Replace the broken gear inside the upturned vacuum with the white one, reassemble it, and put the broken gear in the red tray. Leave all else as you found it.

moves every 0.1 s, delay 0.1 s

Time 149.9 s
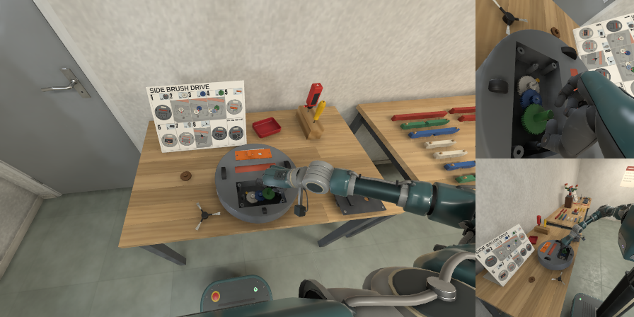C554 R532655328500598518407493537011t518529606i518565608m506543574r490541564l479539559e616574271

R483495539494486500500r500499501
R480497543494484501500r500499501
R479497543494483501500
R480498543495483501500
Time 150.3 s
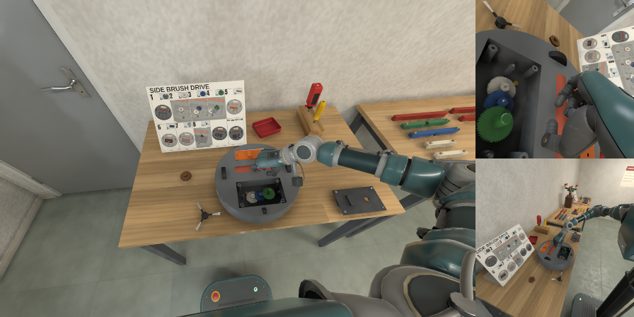C554 R526652343497599510402495519011t518529606i518565608m506543574r490541565l479539560e608576284

R480498543495484501500r500500501
R481499543495484501500
R482499539495485500500
R486499529496489500500
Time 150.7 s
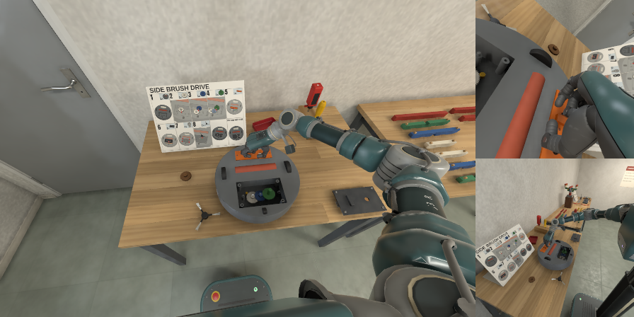C554 R518651362493600501400493495011t518529606i518565608m506543574r490540566l479539560e589583301

R491498518498493500500
R497499507
R500499501
hold
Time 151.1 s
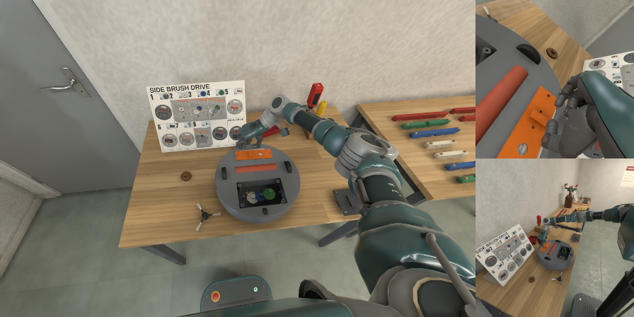C554 R515651370493600495402492483011t518529606i518565608m506543574r490540566l479539560e574583309

hold
R499500499
hold
R499508499500501500500
R500517499500502500500
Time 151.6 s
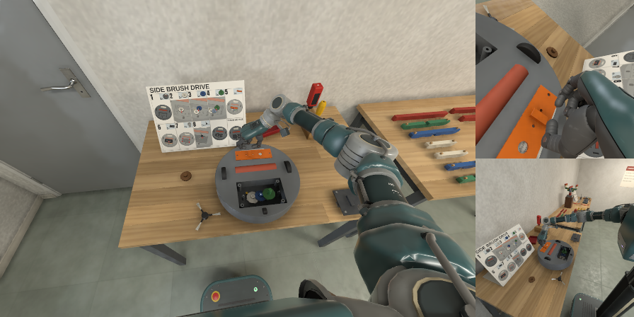C554 R515651371493600496402493484011t518529606i518565608m506543574r490540566l479539560e574583309

R500519499500502499500
R500515499
R499509498e494501501
hold
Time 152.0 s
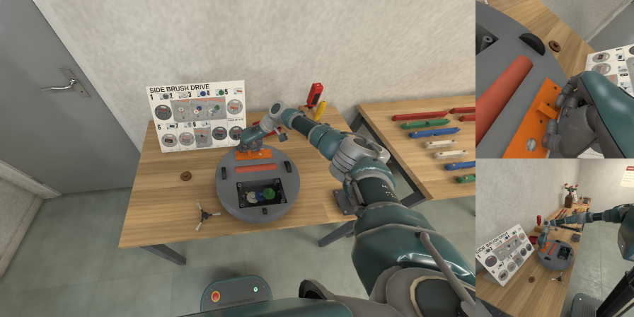C554 R515658371494600496401493486011t518529606i518565608m506543574r490540566l479539560e571587309

Rt500500501
Ri500498500
Rt500504501i500495500
hold
